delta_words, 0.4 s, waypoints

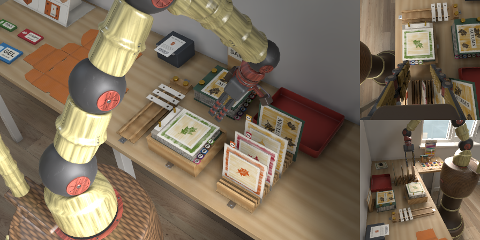R 49 1019 942, -35 91 23, 63 5 78, 48. Base. Camera 2075, -6 75 66, 100 8 0

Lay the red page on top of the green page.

R right 132 down 13 near 92 tipaway 7 cw 1 tipleft 13 close 33 B500500500
